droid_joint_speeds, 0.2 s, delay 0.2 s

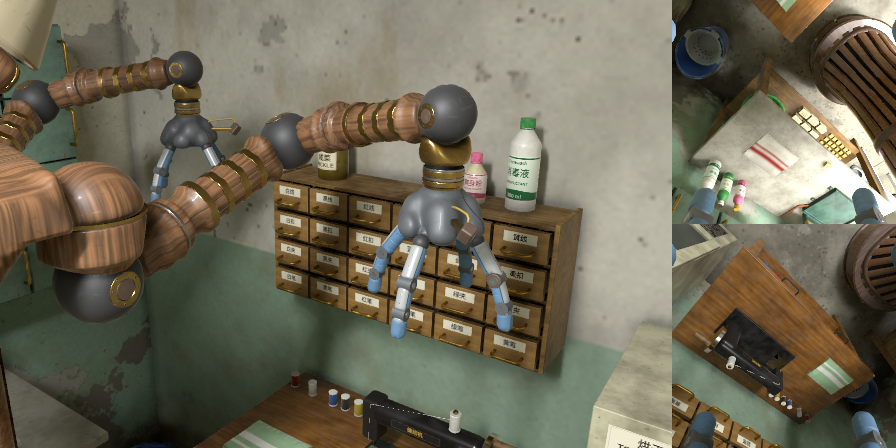R joints -4 108 70 110 66 101 -22, 396 -640 726, 0 0 -100, 0 100 0, 195, tips 0 -110 179, 109 0 179, 0 109 179, -109 0 179. L joints 42 112 -71 108 -63 100 -18, 578 112 746, 0 0 -100, 0 -100 0, 195, tips 0 110 179, 110 0 179, 0 -110 179, -110 0 179. Torso joints 545. Camera -389 -1023 1125, 77 56 -31, 59 -81 1

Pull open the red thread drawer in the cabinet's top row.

[0.00, 0.01, 0.00, -0.02, -0.01, 0.00, 0.01, 0.00, 0.000, 0.000, 0.000, 0.000, 0.000, 0.000, 0.000, 0.000, 0.000, 0.000, 0.000, 0.000, -0.01, 0.01, 0.00, -0.02, 0.00, 0.01, 0.00, 0.00, 0.000, 0.000, 0.000, 0.000, 0.000, 0.000, 0.000, 0.000, 0.000, 0.000, 0.000, 0.000, -0.092]
